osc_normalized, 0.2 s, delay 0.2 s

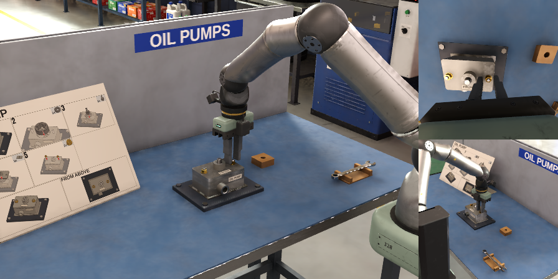R 227 -480 88, 0 0 -100, -99 -15 0, 24. Base. Camera 1093 606 734, -54 -74 -39, -81 58 1

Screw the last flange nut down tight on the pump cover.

[-0.008, 0.014, 0.180, -0.001, -0.001, 0.149, 0.56, 0.000, 0.000, 0.000]
